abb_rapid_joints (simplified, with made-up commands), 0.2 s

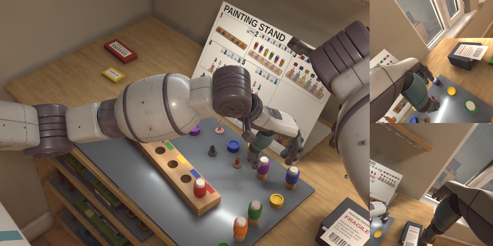R joints 105 55 -91 115 54 -74 72, 705 -207 400, 12 1 -99, 99 -10 12, 119, tips 21 -14 152, 30 130 154, 6 130 155. L joints 47 17 -43 98 25 -80 23, 710 -23 130, -2 1 -100, -92 38 2, 60, tips 21 -18 154, 34 -98 155, 9 -98 155. Torso joints 561. Camera 55 -473 997, 46 55 -70, 76 -64 0
T_ROB_R: MoveAbsJ [105.4,55.1,-91.5,115.4,54.4,-74.4,71.7], v10, fine, tool0;
T_ROB_R: g_MoveTo 119.0;
T_ROB_R: Set_thumb [21.3,-13.6,151.9];
T_ROB_R: Set_index [29.9,129.6,153.6];
T_ROB_R: Set_middle [5.8,130.3,154.5];
T_ROB_L: MoveAbsJ [46.9,17.5,-42.5,97.9,25.4,-80.3,23.4], v10, fine, tool0;
T_ROB_L: g_MoveTo 60.1;
T_ROB_L: Set_thumb [21.4,-17.5,153.6];
T_ROB_L: Set_index [33.9,-97.9,154.8];
T_ROB_L: Set_middle [9.1,-98.2,154.7];
Set_torso [560.6];

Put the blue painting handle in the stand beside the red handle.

T_ROB_R: MoveAbsJ [105.4,55.2,-91.5,115.5,54.4,-74.4,71.8], v10, fine, tool0;
T_ROB_R: Set_thumb [21.2,-13.5,151.9];
T_ROB_R: Set_index [30.0,129.5,153.6];
T_ROB_L: MoveAbsJ [48.8,13.7,-43.2,90.2,22.6,-76.3,23.7], v300, fine, tool0;
T_ROB_L: Set_thumb [21.5,-17.0,153.9];
T_ROB_L: Set_index [33.2,-98.3,154.8];
